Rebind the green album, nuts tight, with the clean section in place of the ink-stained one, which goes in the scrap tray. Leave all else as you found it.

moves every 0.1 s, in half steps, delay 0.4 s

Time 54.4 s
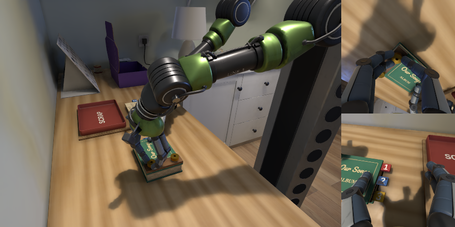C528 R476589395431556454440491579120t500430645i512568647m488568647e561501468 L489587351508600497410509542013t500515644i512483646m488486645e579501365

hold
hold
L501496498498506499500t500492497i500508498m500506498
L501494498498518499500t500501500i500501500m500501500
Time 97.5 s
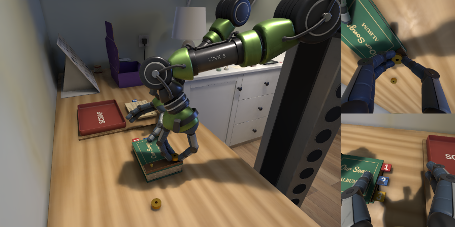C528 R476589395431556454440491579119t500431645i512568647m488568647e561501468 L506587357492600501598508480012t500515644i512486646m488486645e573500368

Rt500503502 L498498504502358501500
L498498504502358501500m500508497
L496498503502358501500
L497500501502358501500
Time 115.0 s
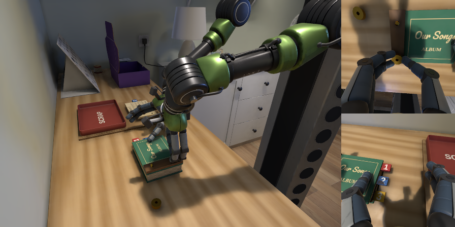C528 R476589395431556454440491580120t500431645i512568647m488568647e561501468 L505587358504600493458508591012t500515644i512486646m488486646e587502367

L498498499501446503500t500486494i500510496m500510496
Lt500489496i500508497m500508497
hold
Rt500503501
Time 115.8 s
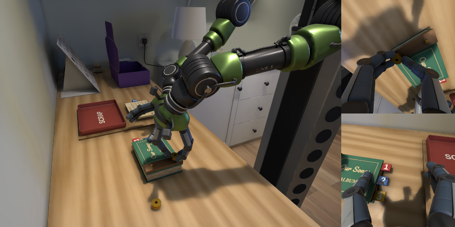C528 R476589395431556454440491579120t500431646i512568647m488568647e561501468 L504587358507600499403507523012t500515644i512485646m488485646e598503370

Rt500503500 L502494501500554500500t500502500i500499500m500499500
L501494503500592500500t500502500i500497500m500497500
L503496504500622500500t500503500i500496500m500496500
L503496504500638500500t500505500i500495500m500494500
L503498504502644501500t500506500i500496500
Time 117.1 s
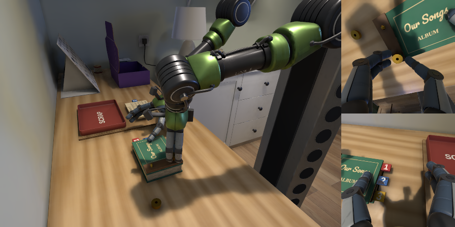C528 R476589395431556454440491580120t500431645i512568647m488568647e561501468 L505586358498600492520509598029t500524645i512478646m488478646e583502366

L503498499499644497500
L504498497499644497500
L502498496499646497500
L500500496499646497500
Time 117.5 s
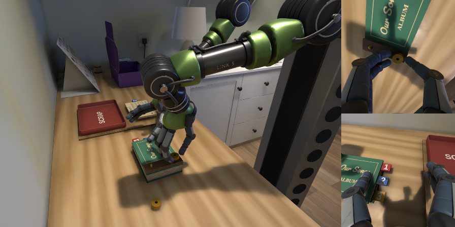C528 R476589395431556454440491579120t500431646i512568647m488568647e561501468 L505586358493600496585509552029t500524645i512477646m488478646e575500365

L499500497498646499500
L499500497498644499500
Rt500504501 L499498497500644500500
L499500497498644499500
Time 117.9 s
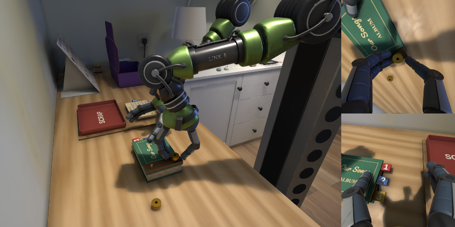C528 R476589395431556454440491579120t500431646i512568647m488568647e561501468 L506586357492600502596508474029t500524645i512477646m488478646e574500368

L499500497498646499500
L498500499497646501500
L500500500499646502500
L499500502499644502500
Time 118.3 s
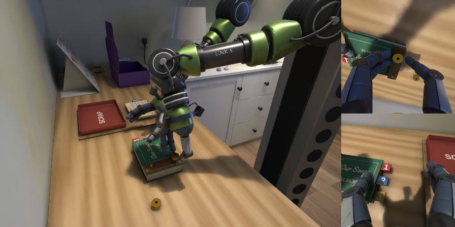C528 R476589395431556454440491579120t500431646i512568647m488568647e561501468 L505586357496600507547508412029t500524645i512477646m488478646e580501370

L497500501499642502500
L497500501499620502500
L496502498498594504500
L496502498498558504500
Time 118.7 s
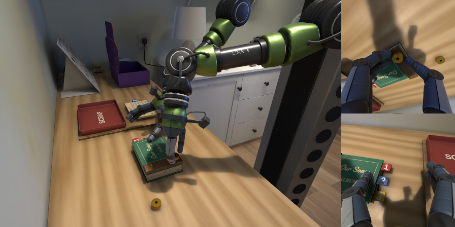C528 R476589395431556454440491579119t500431645i512568647m488568647e561501468 L505586357503600508467508406029t500524645i512477646m488478646e590503370

hold
Rt500503501
hold
hold
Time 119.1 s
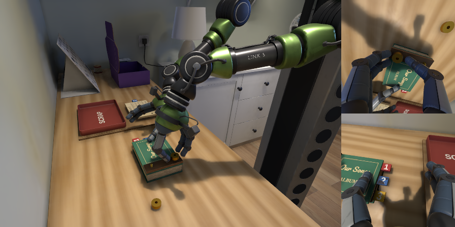C528 R476589395431556454440491580119t500431645i512568647m488568647e561501468 L504586357506600505416508446029t500524645i512477646m488478646e597503370

hold
L502502501501498498500t500494500i500507500m500507500
L503502499499496497500t500496500i500502500m500502500
L502502501498494499500t500496499i500503499m500504499
L502502501500492500500t500499500i500502500m500502500
L500500500500480500500t500497501i500504501m500504501
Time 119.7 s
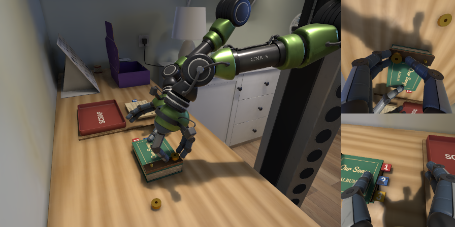C528 R476589395431556454440491580120t500431645i512568647m488568647e561501468 L504586357506600504412507452029t500524645i512477646m488478646e598503370

L501500498500462500500i500503501m500503501
L503500499500428500500t500497500i500504500m500504500
L503500499500396500500t500495500i500505500m500505500
L504500497500372500500t500493497i500505498m500506498
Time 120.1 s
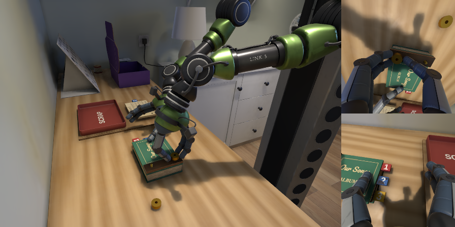C528 R476589395431556454440491580120t500431645i512568647m488568647e561501468 L505587357506600503414507450021t500519644i512481646m488482646e598503370

L504500497498362499500t500486494i500509497m500510496
Rt500503502 L504500497498358499500t500480490i500513494m500514493
L503498499498358499500t500481491
L504498500498358499500i500513495m500514494
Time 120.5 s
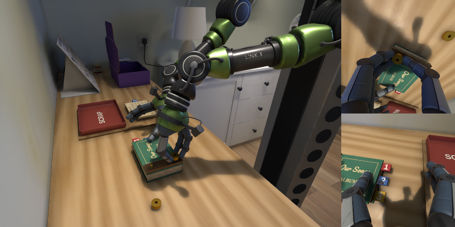C528 R476589395431556454440491580120t500431645i512568647m488568647e561501468 L505587357505600506435508425016t500518646i512484647m488485647e595503370

L504498502500358500500
L504498502501358498500
Rt500503501 L504498502501358498500
L503498504501358498500
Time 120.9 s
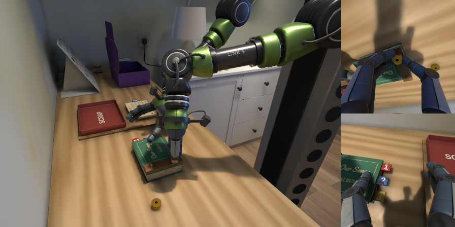C528 R476589395431556454440491579120t500431646i512568647m488568647e561501468 L505587357499600508507508401012t500515644i512486646m488486646e586502370

Rt500503500 L503498504501358498500
L503498504501358498500
L500498504501360498500
L500498504501360498500
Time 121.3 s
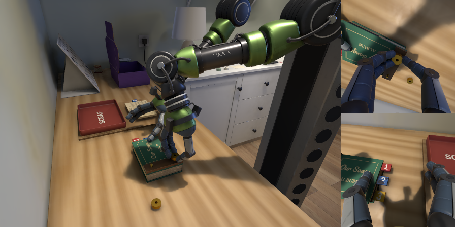C528 R476589395431556454440491579120t500431646i512568647m488568647e561501468 L506587357494600505576508436012t500515644i512486646m488486646e577501369

L500498504501358498500
L498498504501358498500
L498498504500358500500
L496498503502358501500
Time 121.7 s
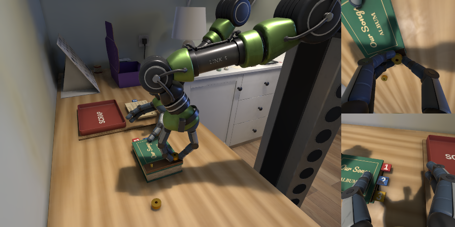C528 R476589395431556454440491579119t500431645i512568647m488568647e561501468 L506587357492600499599508510012t500515644i512486646m488486646e573500367

L497498501502358501500
L497498501502358501500
L497498501502358501500
L498498499502358501500
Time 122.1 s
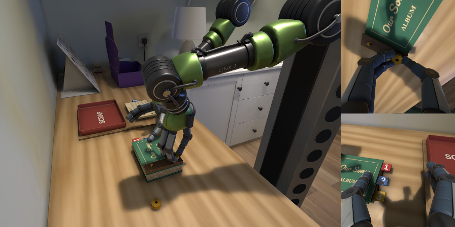C528 R476589395431556454440491580120t500431645i512568647m488568647e561501468 L506587358495600494562508578012t500515644i512486646m488486646e576500365

Rt500503502 L498498499502358501500
L498496499502358501500
L498496499499362502500
L498496499499384502500
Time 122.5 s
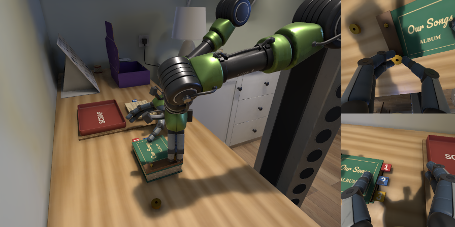C528 R476589395431556454440491580120t500431645i512568647m488568647e561501468 L505587358501600492487508599012t500515644i512486646m488486646e585502367

L498498499501412503500
L498498499501446503500
hold
hold
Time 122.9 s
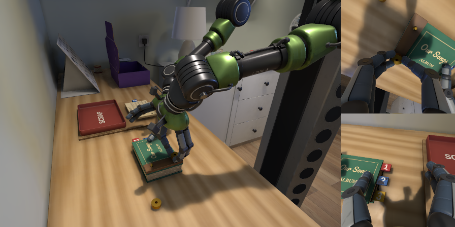C528 R476589395431556454440491580120t500431646i512568647m488568647e561501468 L505586358507600495420508560012t500515644i512486646m488486646e595503369

hold
Rt500504500
hold
L500496500
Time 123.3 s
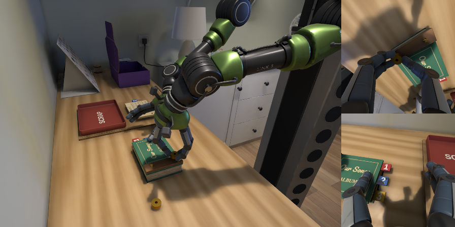C528 R476589395431556454440491579120t500431646i512568647m488568647e561501468 L505586358507600498403507524012t500515644i512486646m488486646e598503370

L500490500
L503484495500508500500
Rt500503502 L504484486500520500500
L509488471500544500500t500483493m500515494
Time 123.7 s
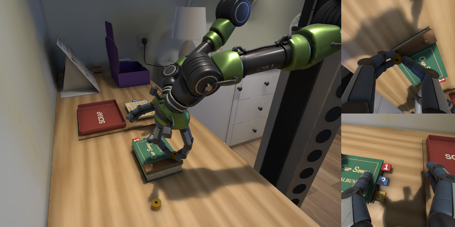C528 R476589395431556454440491580119t500431645i512568647m488568647e561501468 L505586358507600498403507523012t500515644i512486646m488486646e598503370

L511492457500568500500
L515496443500592500500
L516498437500610500500
L518500433500622500500
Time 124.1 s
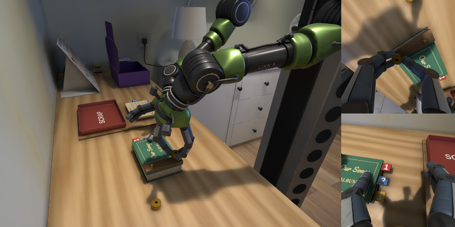C528 R476589395431556454440491580120t500431645i512568647m488568647e561501468 L505584356507600498405507529012t500515644i512486646m488486646e599503370

L514500432500628500500
L514506436500630500500
L515518445500632500500
L512532459501630498500
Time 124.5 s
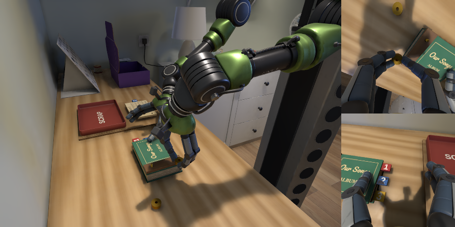C528 R476589395431556454440491580120t500431646i512568647m488568647e561501468 L508583347505600494431508572012t500515644i512486646m488486646e595503369

L507542477501630498500
L502548490501630498500
L501548498501630498500
L502544501501624498500
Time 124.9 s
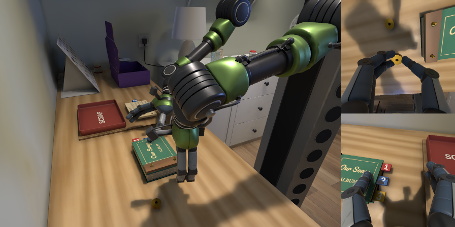C528 R476589395431556454440491579120t500431646i512568647m488568647e561501468 L510585337499600492497508600012t500515644i512486646m488486646e585502363

L501534503501612498500
L501526503501592498500
L502518501500570500500
L500512500500546500500
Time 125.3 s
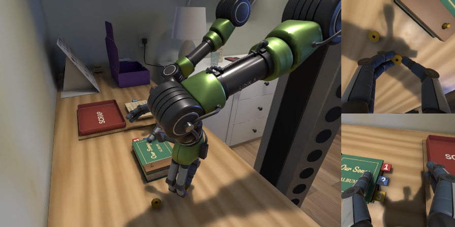C528 R476589395431556454440491579120t500431646i512568647m488568647e561501468 L511593335495600494564508576012t500515644i512486646m488486646e574499358

hold
L500502500
hold
hold
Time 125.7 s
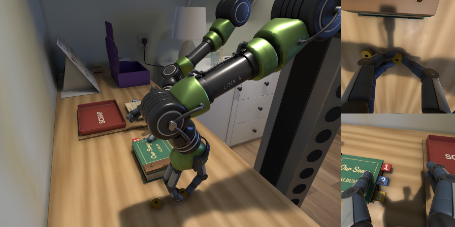C528 R476589395431556454440491579120t500431646i512568647m488568647e561501468 L511598335493600498593507535012t500515644i512486646m488486646e567497358

R506502505 Lt500488496i500511496m500511496
R504484506 Lt500496499i500504499m500504499
R495460520510504502500 L500498500t500501500i500499500m500499500
R484434534507506503500 L502498501500502500500t500502500i500498500m500498500
R478418562504512502500t500499499 L504492502500510500500t500503500i500497500m500497500
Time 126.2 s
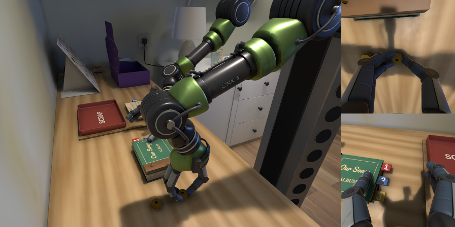C528 R476589395431556454440491579120t500431646i512568647m488568647e561501468 L511598335493600498596507529012t500515644i512486646m488486646e567497358

R476418588500516500500t500498499 L504486502500522500500t500504500i500496500m500496500
R481434612498520499500t500497499 L504480502500538500500t500514501i500486500m500486500
R487452628496524498500 L502476501500554500500t500521501i500480500m500479500
R490466639496526498500 L501472503500570500500t500526501i500474500m500474500
